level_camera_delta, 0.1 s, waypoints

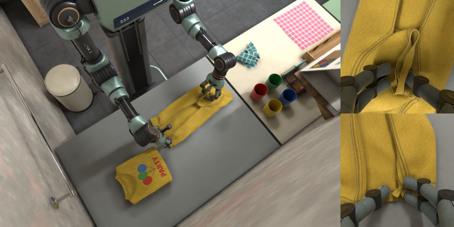R -15 1171 293, 31 93 21, 56 0 -83, 18, tips 0 -18 146, 12 16 147, -12 17 147. L 197 1164 505, -19 95 -24, -79 0 62, 17, tips 0 18 145, 12 -16 146, -12 -16 147. Base. Camera 1197, 1 94 33, 100 -1 0

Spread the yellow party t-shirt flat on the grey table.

R500500500500500500516t500493499i500508500m500508499 L500500500500500500518t500509500i500491500m500490500 B500500500
